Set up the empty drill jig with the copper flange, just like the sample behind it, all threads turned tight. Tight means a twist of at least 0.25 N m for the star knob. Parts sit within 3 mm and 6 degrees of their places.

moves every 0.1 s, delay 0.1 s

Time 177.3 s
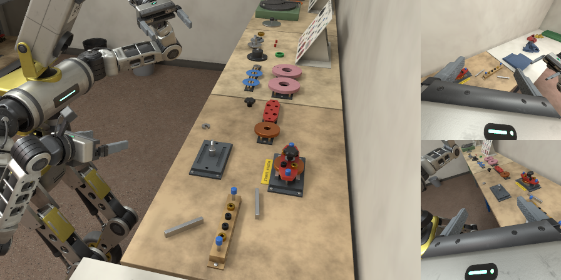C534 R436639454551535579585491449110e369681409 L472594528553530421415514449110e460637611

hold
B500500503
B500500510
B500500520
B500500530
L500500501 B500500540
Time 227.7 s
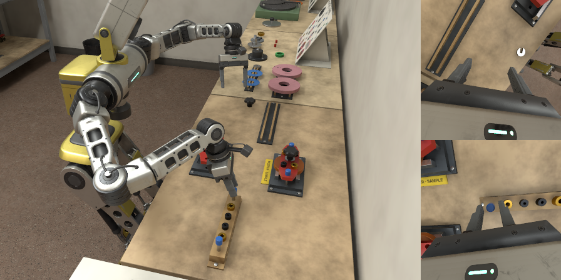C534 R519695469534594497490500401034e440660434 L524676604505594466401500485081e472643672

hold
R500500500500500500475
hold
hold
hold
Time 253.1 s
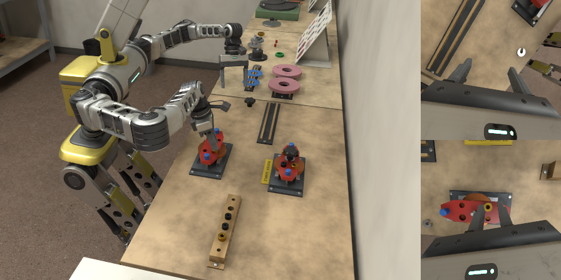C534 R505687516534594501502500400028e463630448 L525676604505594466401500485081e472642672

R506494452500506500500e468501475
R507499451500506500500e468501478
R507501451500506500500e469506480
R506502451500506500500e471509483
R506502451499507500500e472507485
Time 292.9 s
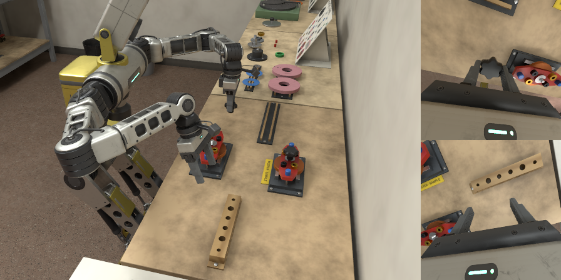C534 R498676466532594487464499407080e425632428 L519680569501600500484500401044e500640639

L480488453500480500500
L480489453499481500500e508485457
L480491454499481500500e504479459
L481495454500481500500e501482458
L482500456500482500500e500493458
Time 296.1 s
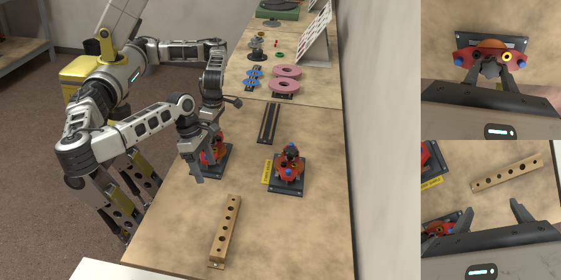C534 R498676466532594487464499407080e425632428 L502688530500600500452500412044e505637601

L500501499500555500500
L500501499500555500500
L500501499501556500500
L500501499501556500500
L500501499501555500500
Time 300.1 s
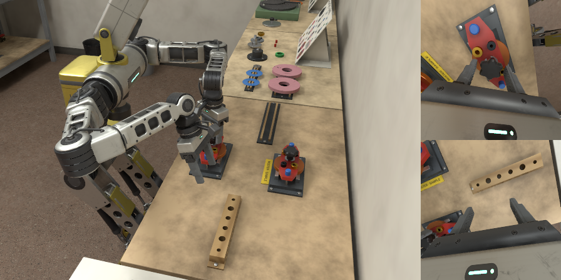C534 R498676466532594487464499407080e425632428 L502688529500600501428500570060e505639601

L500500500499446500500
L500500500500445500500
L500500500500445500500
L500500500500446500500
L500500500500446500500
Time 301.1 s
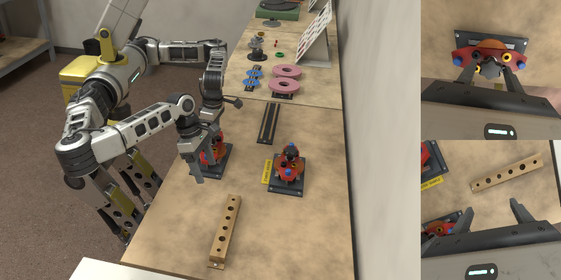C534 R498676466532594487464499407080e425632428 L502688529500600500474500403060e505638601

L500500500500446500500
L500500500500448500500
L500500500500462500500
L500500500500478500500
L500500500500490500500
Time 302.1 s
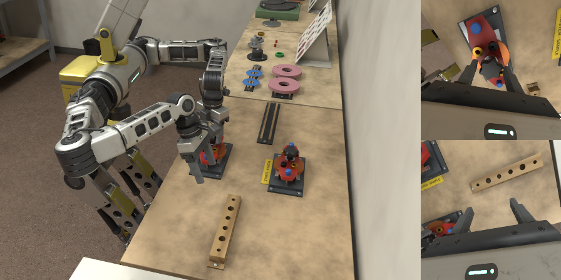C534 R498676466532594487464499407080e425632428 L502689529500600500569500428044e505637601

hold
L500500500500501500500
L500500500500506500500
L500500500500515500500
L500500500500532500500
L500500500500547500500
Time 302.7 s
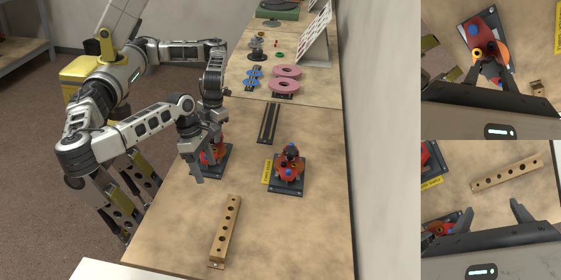C534 R498676466532594487464499407080e425632428 L502689529500600500560500420043e505637601

L500500500500553500500
L500500500500554500500
L500500499500555500500
L500500499500555500500
L500500499500554500500
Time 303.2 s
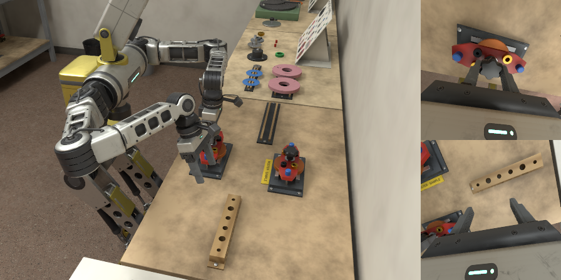C534 R498676466532594487464499407080e425632428 L502689530500600500468500405043e505638601

L500500499500554500500
L500500499500555500500
L500500499500555500500
L500500499500555500500
L500500499500555500500
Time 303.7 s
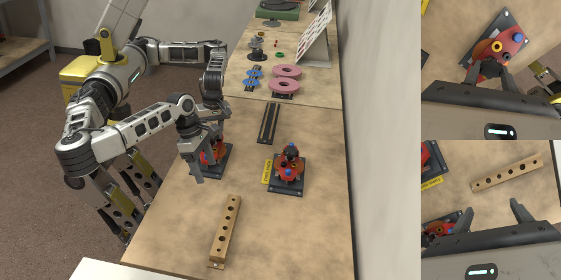C534 R498676466532594487464499407080e425632428 L502689530500600500402500480043e505639602

L500500499500554500500
L499500499500554500500
L499500499500555500500
L499500499500555500500
L499500499500555500500
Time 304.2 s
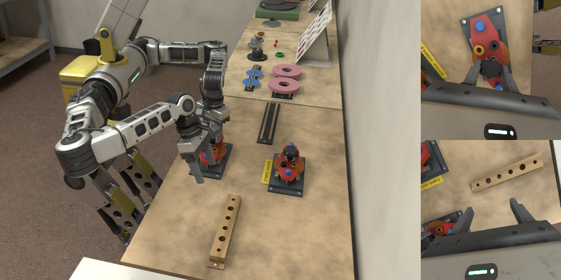C534 R498676466532594487464499407080e425632428 L502689530500600500433500575043e505640601

L499500499500555500500
L499500499500555500500
L499500499500555500500
L499500499500554500500
L499500500500554500500
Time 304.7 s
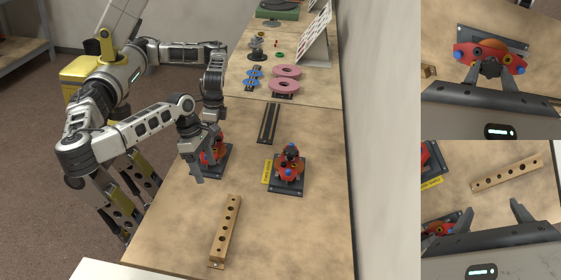C534 R498676466532594487464499407080e425632428 L502689529500600500531500595043e505640601

L499500500500555500500
L499500500500552500500
L499500500500538500500
L499500500500523500500
L499500500500511500500
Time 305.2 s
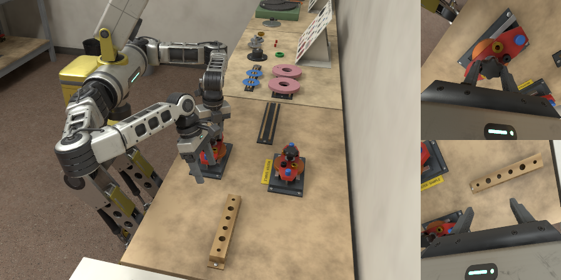C534 R498676466532594487464499407080e425632428 L502689529500600500595500532043e505640601

hold
R500500500
hold
L499500500500499500517
hold
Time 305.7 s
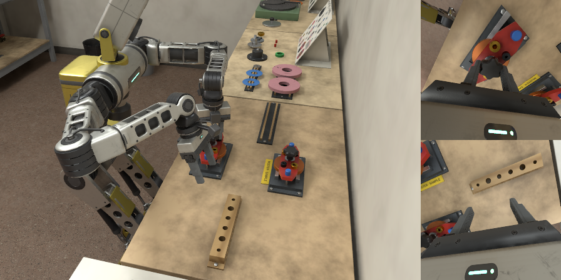C534 R498676466532594487464499407080e425632428 L502689529500600500598500522046e505640601

hold
hold
L501500500500499500500
L501500500500494500500
L500500500500485500500
L500500500500468500500
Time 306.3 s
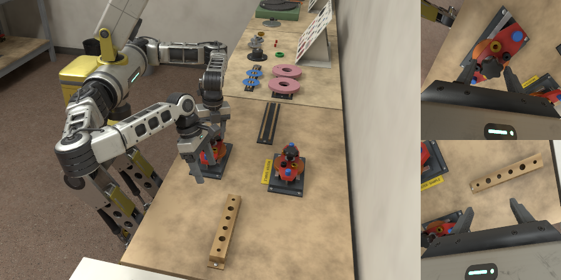C534 R498676466532594487464499407080e425632428 L502689529500600500596500526060e505640601

L500500500500453500500
L500500500500447500500
L500500500500446500500
L500500500500446500500
L500500500500446500500
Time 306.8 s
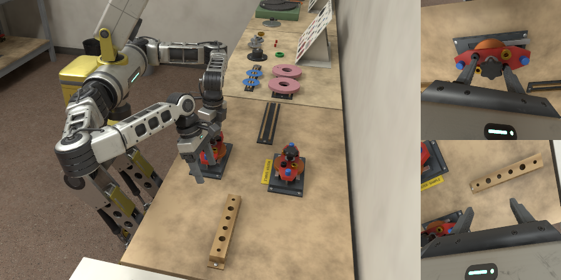C534 R498676466532594487464499407080e425632428 L502689529500600500545500589060e505640601

L500500500500445500500
L500500500500445499500
L500500500500446499500
L500500500499446500500
L500500500499446500500
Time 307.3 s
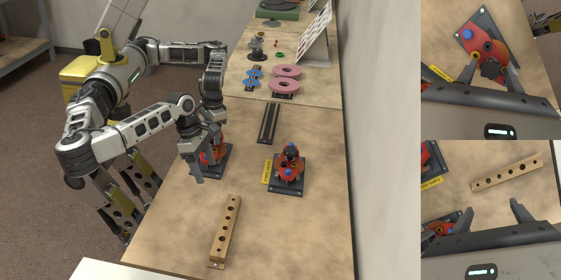C534 R498676466532594487464499407080e425632428 L502689529501600501445500584060e505640601

L500500500500446500500
L500500500500445500500
L500500500500445500500
L500499500500446500500
L500499500500446500500
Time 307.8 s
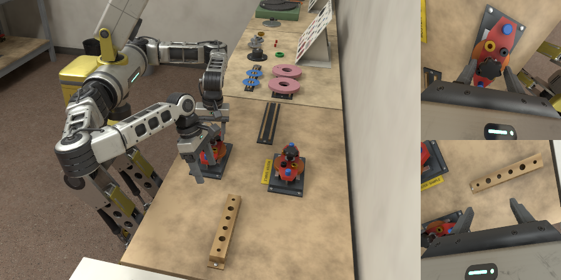C534 R498676466532594487464499407080e425632428 L502689529500600500400500495060e505639601

L500500500500445500500e500496502
L500501500500445500500
L500500500500446500500
L500500500500446500500
L500500500500446500500
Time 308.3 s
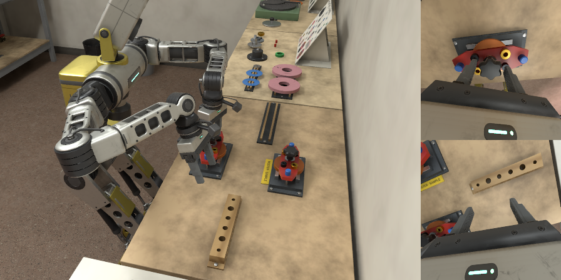C534 R498676466532594487464499407080e425632428 L502689529500600500454500411060e505638601

L500500500500446500500
L500500500500445500500
L500500500500448500500
L500500500500462500500
L500500500500478500500
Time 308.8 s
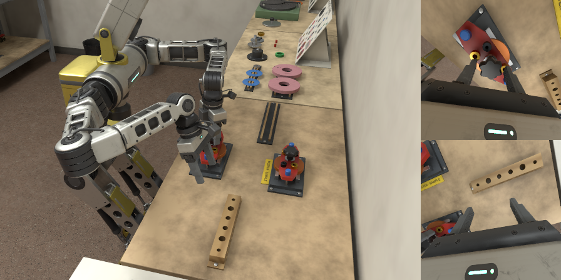C534 R498676466532594487464499407080e425632428 L502689529500600500552500415060e505637601

L500500500500491500500
L500500500500498500500
hold
hold
L500500500500500500473
hold
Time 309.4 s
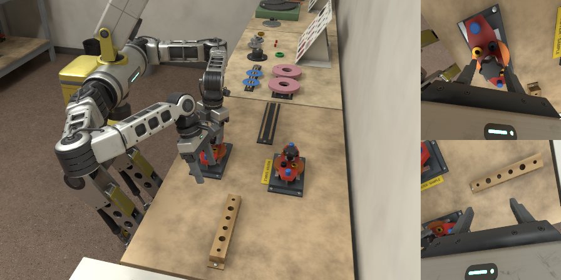C534 R498676466532594487464499407080e425632428 L502689529500600500568500427060e505637601

hold
hold
L500500500500503500500
L500500500500509500500
L500500500500523500500
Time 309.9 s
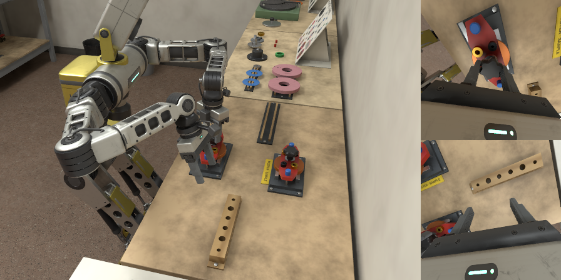C534 R498676466532594487464499407080e425632428 L502689529500600500567500426043e505637601

L500500500500540500500
L500500500500551500500
L500500500500554500500
L500500500500554500500
L501500500500554500500
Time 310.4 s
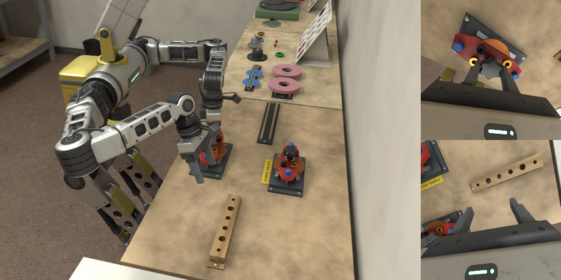C534 R498676466532594487464499407080e425632428 L502689530500600500498500400043e505638601

L501500499500555500500
L500500499500555500500
L500500499500555500500
L500500499500555500500
L500500499500554500500
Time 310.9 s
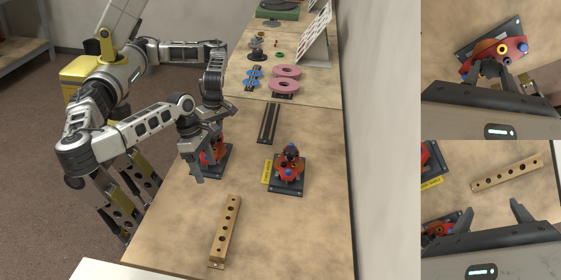C534 R498676466532594487464499407080e425632428 L502689530500600500413500451043e505639601

L500500499500554500500
L500500498500555500500
L499500498500555500500
L499500498500555500500
L499500499500555500500
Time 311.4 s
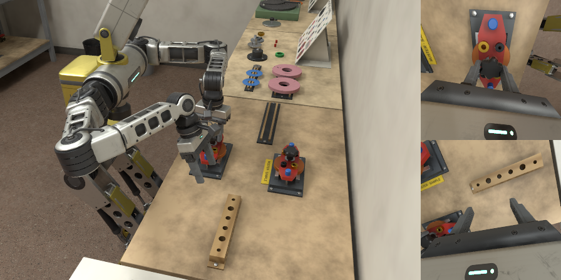C534 R498676466532594487464499407080e425632428 L502689530500600500414500550043e505639601

L499500499500555500500
L499500499500554500500
L499500499500554500500
L499500499500555500500
L498500499500555500500
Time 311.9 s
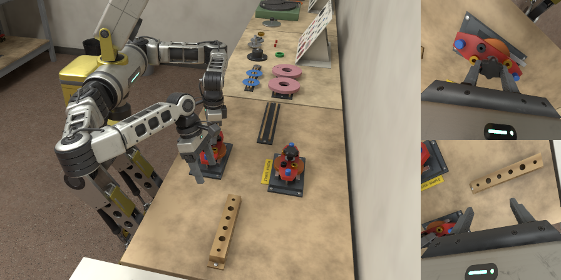C534 R498676466532594487464499407080e425632428 L503689530500600500500500600043e505640601

L498500499500555500500
L499500500500555500500
L499500500500555500500
L499500500500545500500
L499500500500529500500
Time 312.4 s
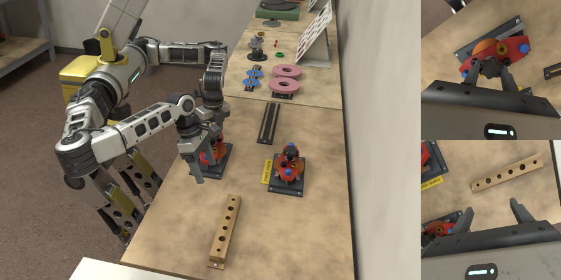C534 R498676466532594487464500407080e425632428 L502689529500600500587500550043e505640601

L499500500500515500500
L499500500500506500500
hold
hold
L499500500500500500517
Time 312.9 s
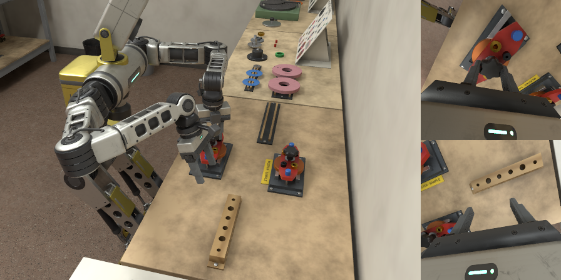C534 R498676466532594487464499407080e425632428 L502689529500600500597500523043e505640601

hold
hold
L500500500500499500500
L501500500500498500500
L501500500500493500500
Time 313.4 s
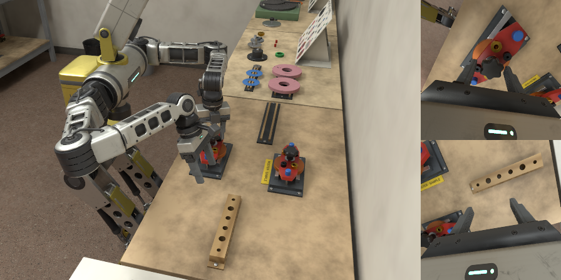C534 R498676466532594487464499407080e425632428 L502689529500600500597500523060e505640601

L500500500500485500500
L500500501500469500500
L500500500500454500500
L500500500500447500500
L500500500500445500500
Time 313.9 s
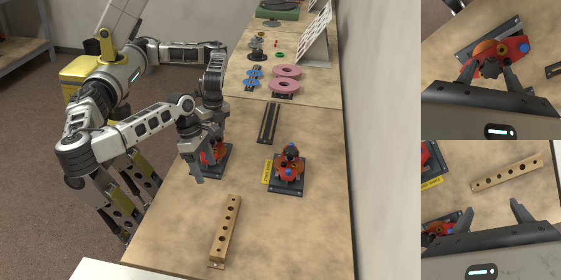C534 R498676466532594487464499407080e425632428 L502689529500600500577500564060e505640601

L500500500500445500500
L500500500500446500500
L500500500500446500500
L500500500500446500500
L500500500500446500500
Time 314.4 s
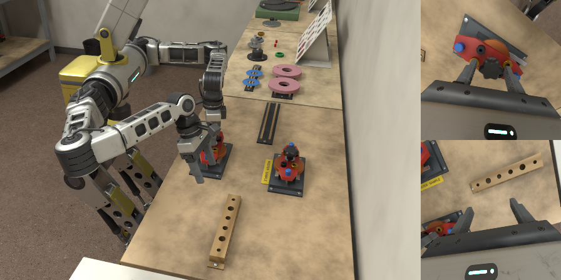C534 R498676466532594487464499407080e425632428 L502689529500600500483500599060e505640601

L500500500500445500500
L500500500500445500500
L500500500500446499500
L500500500500446499500
L500500500500446500500
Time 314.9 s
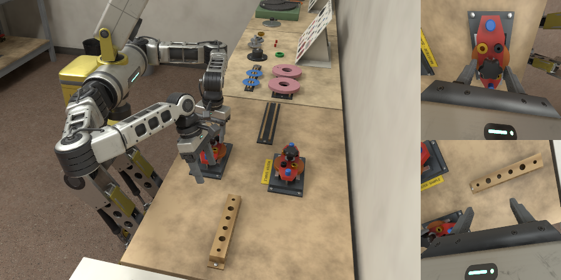C534 R498676466532594487464499407080e425632428 L502689529500600501406500535060e505639601

L500500500500445500500
L500500500500445500500
L500500500500446500500
L500500500500446500500
L500500500500445500500
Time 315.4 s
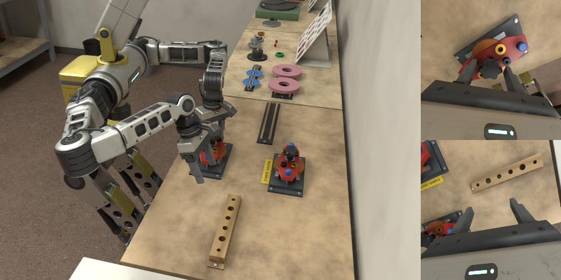C534 R498676466532594487464499407080e425632428 L502689529500600500422500437060e505639601

L500500500500445499500
L500500500500446499500
L500500500500446500500
L500500501500446500500e500496502
L500500500500448500500
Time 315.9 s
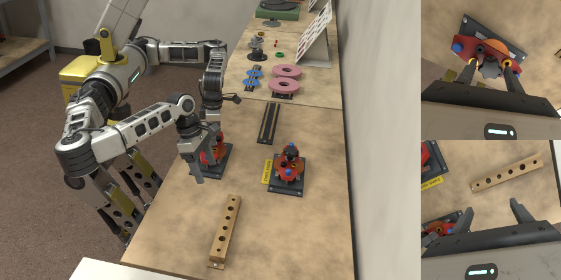C534 R498676466532594487464499407080e425632428 L502689529500600500515500401060e505638601

L500499500500462500500
L500500500500478500500
L500500500500490500500
hold
hold
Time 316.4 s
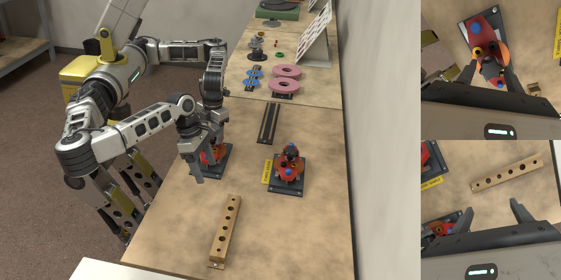C534 R498676466532594487464499407080e425632428 L502689529500600500569500428060e505637601

L500500500500501500473
hold
hold
hold
L500500500500501500500
L500500500500506500500
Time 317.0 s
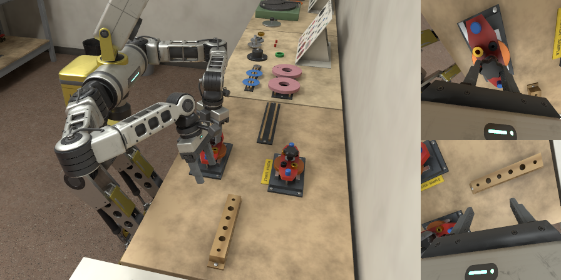C534 R498676466532594487464499407080e425632428 L502689529500600500569500427044e505637601

L500500500500515500500
L500500500500532500500
L500500500500547500500
L500500500500553500500
L500500500500555500500
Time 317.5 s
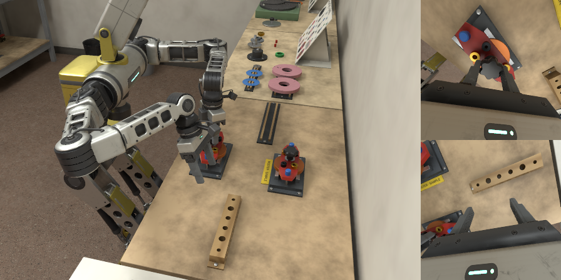C534 R498676466532594487464499407080e425632428 L502689529500600500529500404044e505638601

L500500500500556500500
L500500499500556500500
L500500499500556500500
L500500499500558500500
L500500499500560500500
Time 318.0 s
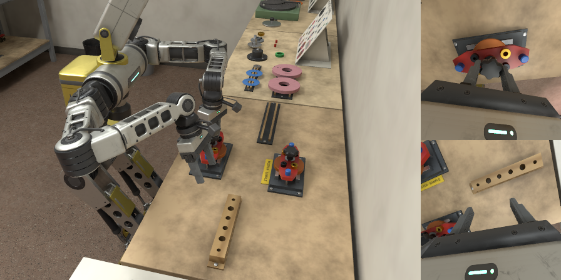C534 R498676466532594487464499407080e425632428 L502689530500600500436500424044e505638601

L500500499500561500500
L499500500500560500500
L499501501500559500500
L499501501500559500500
L500501500500558500500
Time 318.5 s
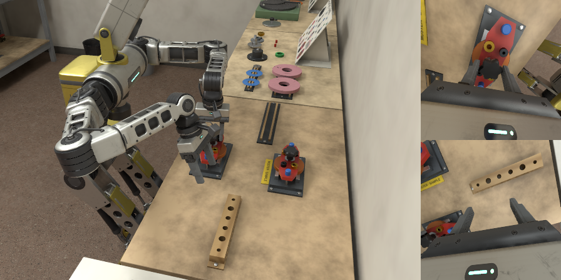C534 R498676466532594487464499407080e425632428 L502689529500600500402500519048e505639601

L500500501501557500500
L500500501500558500500
L500500500500558500500
L500500500500558499500
L500500500500557499500
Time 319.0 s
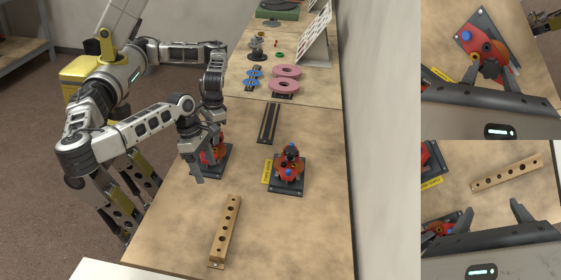C534 R498676466532594487464499407080e425632428 L502689529500600500467500595047e505640601

L500500500500556500500
L503500500500558500500
L508500498499558499500
L511501493497557499500
R502503497501500501500 L512501488496555499500
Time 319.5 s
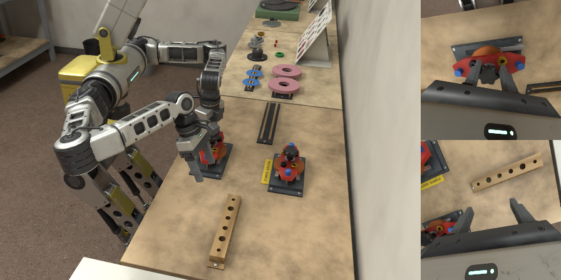C534 R498675467532594487464499407080e425632428 L499689533498600503565499576041e505640602

L513501484495542499500
L502502496501500500500 B500500500
L502502495501493500500
hold
hold
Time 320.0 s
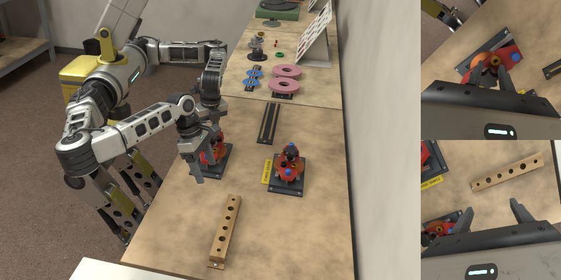C534 R498676466531594487464500407080e425632428 L499689536497600508590499543033e506640603

hold
R501501500 L502501495
R501501499
L501501496
L501500497
